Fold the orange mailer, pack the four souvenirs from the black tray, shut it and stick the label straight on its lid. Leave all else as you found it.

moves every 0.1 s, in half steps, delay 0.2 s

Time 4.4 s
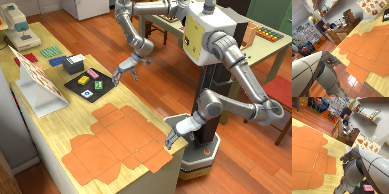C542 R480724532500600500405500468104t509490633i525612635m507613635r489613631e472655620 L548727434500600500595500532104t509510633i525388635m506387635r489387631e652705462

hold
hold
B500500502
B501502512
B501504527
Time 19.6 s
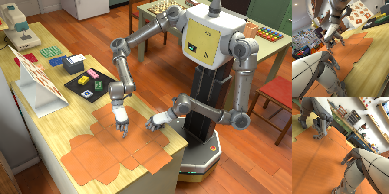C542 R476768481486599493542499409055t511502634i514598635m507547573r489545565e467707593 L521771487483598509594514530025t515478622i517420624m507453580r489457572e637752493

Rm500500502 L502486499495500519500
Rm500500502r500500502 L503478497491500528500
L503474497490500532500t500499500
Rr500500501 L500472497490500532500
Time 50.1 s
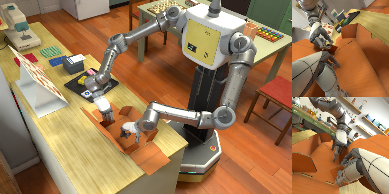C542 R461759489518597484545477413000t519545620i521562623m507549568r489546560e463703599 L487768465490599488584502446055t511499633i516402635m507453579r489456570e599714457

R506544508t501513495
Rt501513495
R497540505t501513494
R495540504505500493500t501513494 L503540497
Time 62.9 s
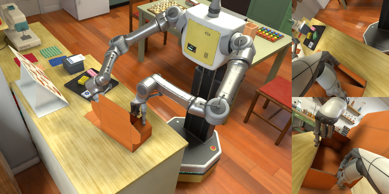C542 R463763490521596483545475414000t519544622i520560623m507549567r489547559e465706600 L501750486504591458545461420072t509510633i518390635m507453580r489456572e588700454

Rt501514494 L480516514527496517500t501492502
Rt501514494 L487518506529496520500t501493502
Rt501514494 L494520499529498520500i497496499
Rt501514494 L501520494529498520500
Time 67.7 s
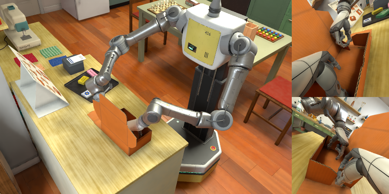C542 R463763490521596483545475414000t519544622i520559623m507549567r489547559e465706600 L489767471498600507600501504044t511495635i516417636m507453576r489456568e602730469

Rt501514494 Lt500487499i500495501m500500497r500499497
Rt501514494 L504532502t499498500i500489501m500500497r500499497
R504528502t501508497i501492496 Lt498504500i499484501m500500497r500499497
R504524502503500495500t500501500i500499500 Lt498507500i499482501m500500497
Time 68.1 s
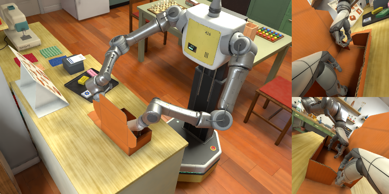C542 R463763490521596483545475414000t519544622i520560623m507549567r489547559e465706600 L490767471499600507600501504031t513485634i517424635m507453572r489455563e602730469

R503518500502500496500t500499500i500501500 Lt498509500i499481501m500499499r500499499
R503512497502500499500 Lt498510500i499480500m500499501r500500501
R503492497502500499500t500498500i500501499 Lt498510500i499479500m500500503r500500503
R502454499 Lt498510500m500501504r500501504
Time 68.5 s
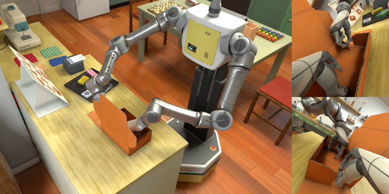C542 R463763490520596482545475414000t518543622i520561624m507549567r489547559e465706600 L489767471499600507600501504033t513486634i517422636m507452569r489454562e602730469

R491432508501502502500t499495500i500504500 Lt498510500i499487500m500501504r500501504
R473448527503508510500t499491500i499508500m500499505r500498505 Li499487500m500500504r500501503
R454478545505512516500t498489500i498511500m500499506e480468552 Lr500501502
R443496557505514519500t498488500i497511500m500500506r500499506e483472555 Lm500500502r500500502
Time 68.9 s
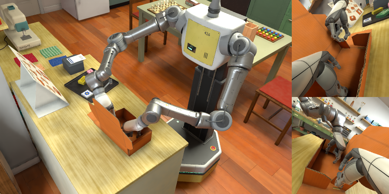C542 R462753491518597483544477413001t518539622i520564623m507549568r489547560e462703602 L489767471499600507600501504040t512488634i517410636m507453574r489456566e602730469

R444508561505516519500t498489500i497511500m500500506r500499506 Lt498509500m500500502
R460524568503516516500t498491500m500499505r500499505
R472534574500514513500m500499504r500499504 Li500495499r500500501
R479542576498514510500
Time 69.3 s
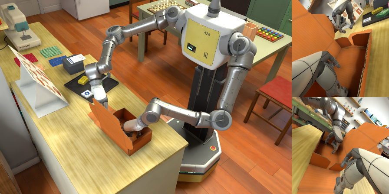C542 R450753504503599486536486408022t515525622i517578623m507548577r489544568e459697615 L489767471500600507600500504045t512490634i516404636m507453577r489456568e601729469

R482544576498514510500m500500502 Lt499508499
R482546576498514510500m500500501 Lm500500501
R485536561498512507500 Li500496500
R494518531498506504500
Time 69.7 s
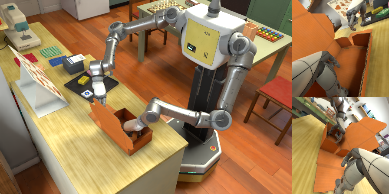C542 R444762521493598484527486405027t515521622i517580623m507547580r489544571e460699633 L489768471500600507600500504047t512492634i516403635m507453578r489456569e601729469

hold
hold
R506518498
R510532497503500500500
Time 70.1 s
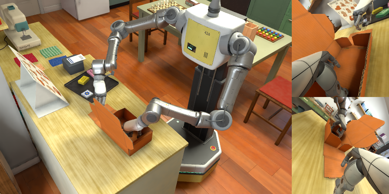C542 R443766527490598483524486404027t515521622i517580623m507547580r489544571e463700641 L489768471499600507600500504047t512492634i516403636m507453579r489456569e602730469

R510530497
R508518494
R513508487
R518504481
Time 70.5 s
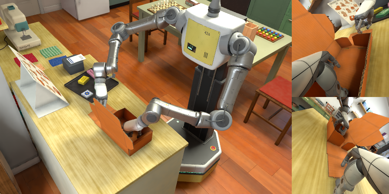C542 R444771527490598484524487404027t515521622i517580623m507547580r489544571e464703640 L489768471499600507600500504047t512492634i516403636m507453579r489456569e602730469

R515496483t500501501
R509488492
R500492503t501505500
R490500510t501506500
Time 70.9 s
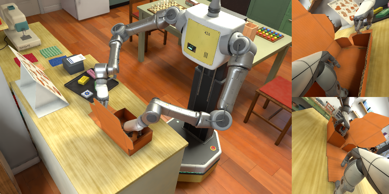C542 R446770524490598485524487404031t514517623i517580623m507547580r489544571e464705638 L489768471499600507600501504048t512492634i516404636m507453579r489456569e602730469

R492508506t501505499
R500512500t500501500
R507510492t500499500
R511506488
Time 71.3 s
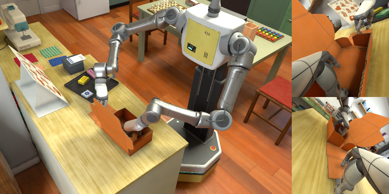C542 R445771526490598484524487404025t515523622i517580623m507547580r489544571e464704640 L489768471499600507600501504048t512492634i516404636m507453579r489456569e602730469

R510504490
R508502494499500498500
R506494498490502498500
R504482502481502495500t501504500
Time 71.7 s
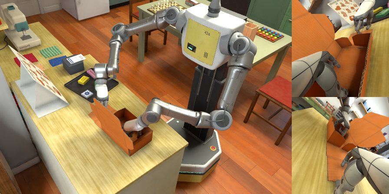C542 R446771525489598484524487404029t514518622i517580623m507547580r489544571e464705638 L489768471499600507600501504048t512492634i516404636m507453579r489456569e602730469

R503472503478500495500
R503468500479500494500t501505499
R503468497479500494500t501505499
R506464495481500495500e499488518
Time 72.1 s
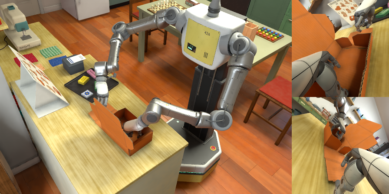C542 R446766525492596472523474406029t514519623i517580623m507547580r489544571e465704643 L489768471499600507600501504048t511493634i516404636m507453579r489456569e602730469

R509462492483500495500t501505499e497486515
R514458489485500497500t501506499
R517456486486500496500t501506500
R517456483489500496500
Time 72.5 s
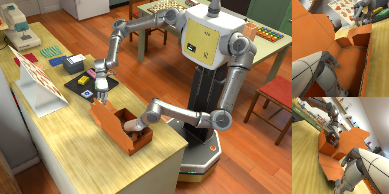C542 R447758524496591459522461411028t515520622i517580623m507547580r489544571e465702647 L489768471499600507600501504048t511493634i516404636m507453579r489456569e602730469

R519458479490500498500
R524458475490500498500
R527460473492500496500
R529464469493500498500
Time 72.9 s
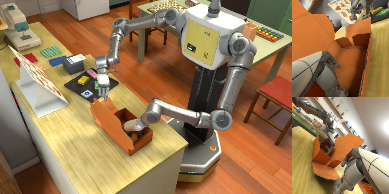C542 R452747520497587451521453414026t515522622i517580623m507547580r489544571e465701649 L489768471499600507600501504048t511493634i516404636m507453579r489456569e602730469

R530466468
R532472466497500500500
R532482464499500498500t500501499
R533496461503500500500
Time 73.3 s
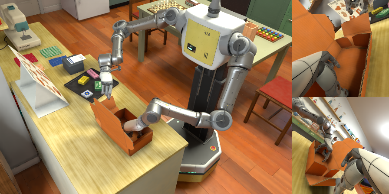C542 R458740514498586448521450416024t515524622i517580623m507547580r489544571e466705646 L489768471499600507600501504048t511493634i516404636m507453579r489456569e602730469

R534504459504500502500
R533506461506500501500t500498500i500501500
R529504463508502501500t499496501i499502500
R529504463513504500500i500501500
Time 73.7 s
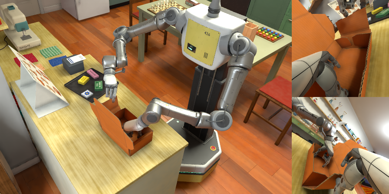C542 R464740507498587450521452415024t515523621i517580623m507547580r489544571e467710640 L489768471499600507600501504048t511493634i516404636m507453579r489456569e602730469

R529500466514506499500t499495503i500504502
R526494466515508496500t500498501i500502501
R525494467513512494500t499495504i500504504
R522496467513514494500t500498503i500501502
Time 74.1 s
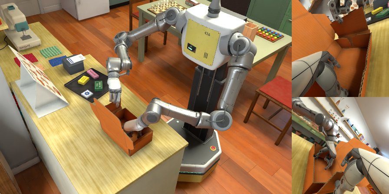C542 R469740500497591459518460410032t514517624i516584624m507547580r489544571e468715631 L489768471499600507600501504048t511493634i516404636m507453579r489456569e602730469

R518496468515516493500t498491505i500504504
R514498470514518491500t500499502i500501501
R513502471511520491500t499495503i500504504
R510506474511522491500t500499500i500501501
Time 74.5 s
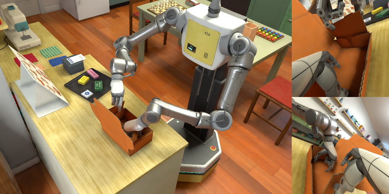C542 R474739494499595469505469405041t512510628i516588628m507547580r489544571e469718620 L489768471499600507600501504048t511493634i516404636m507453579r489456569e602730469

R508506475512522490500t499497501i500504504
R507508477511520491500t499497502i500505505
R506506485506514495500
Rt500500501
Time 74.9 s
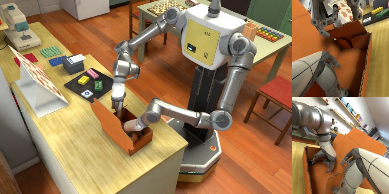C542 R475740489501597478488478403049t511504630i516592632m507547580r489544571e472721610 L489768471499600507600501504048t511493634i516405636m507453579r489456569e602730469

R502502499t500502500
hold
R502504496499502498500t500503501
R509510482502510496500t500501501i500502500
R516520469504520492500t500503501i500501500
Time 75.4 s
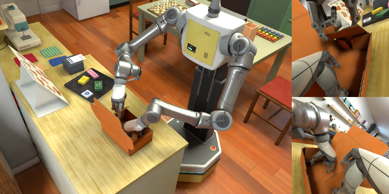C542 R476741488502598480484480403052t511503632i516595635m507547580r489544571e473722606 L489768471499600507600501504048t511493634i516405636m507453579r489456569e602730469

R518530468505528493500t500499500i500503500
R511540476505532496500t500502500i500501500
R500544484507534499500t500499500i500504500
R492544493510536502500t499497501i500505500
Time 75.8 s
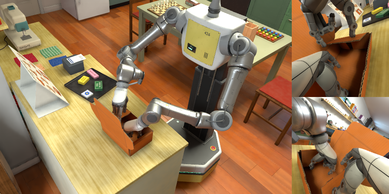C542 R479745483503598483468485407053t511503633i516597635m507547580r489544571e480727598 L489768471499600507600501504048t511493634i516404636m507453579r489456569e602730469

R487542503514534504500i500504500
R484542508518532503500
R482534512517532505500
R481526515515534506500
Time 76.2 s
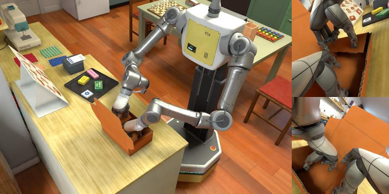C542 R477752482500599490448491415055t511503634i516601636m507547580r489544571e485731593 L489768471499600507600501504048t511493634i516404636m507453579r489456569e602730469

R481518518513534507500
R478512518513530507500
R478512520517516515500t500498500
R478512520521504519500t500498500
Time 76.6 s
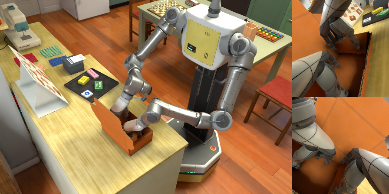C542 R473757485496600502428498430057t511502634i516602636m507547580r489544571e489732587 L489768471499600507600501504048t511493634i517404636m507453579r489456569e602730469

R486508514514500514500
hold
hold
hold
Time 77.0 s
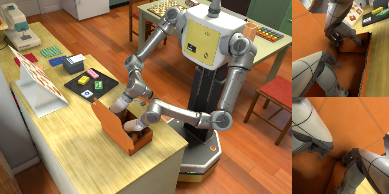C542 R469759489486598514423498436058t510500634i517602636m507547580r489544571e489730585 L489768471499600507600501504048t512493634i517404636m507453579r489456569e602730469

R500514497509500508500 L515524493500510500500
R500526497517500515500 L524520485500518500500
R495520504516498513500 L528518480500514500500
R487506513509498508500e490490503 L526518479
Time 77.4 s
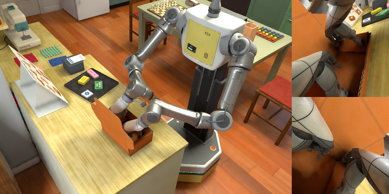C542 R469760490483597517423498436059t510499634i516602636m507547580r489544571e489730583 L490768470500600507600500502048t512492634i516402636m507453579r489456569e602729468

R480502524505498503500t500501500 L523520481
R477498526t500501500 L520522484
R478496523 L519524485
R481496518 L517526486
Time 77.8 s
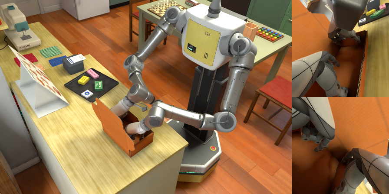C542 R467762491477594525423498436058t510500634i516602636m507547580r489544571e489729582 L494768467501600508600500496044t513486634i516398635m507453579r489456569e605727465

R489504512 L514526491
R493512508t499498500
R494520505
R495524504t500498500 L508526494
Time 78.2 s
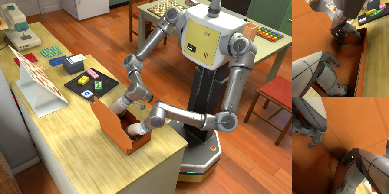C542 R465762493477594524423498436057t511501634i517602636m507547580r489544571e488729584 L495768466501600507600499497042t513484634i516398635m507453579r489456569e606727465

R497528503
R498534501 L507524497
R500536500i499501500 L506524498
R503536500502498496500 L502522499
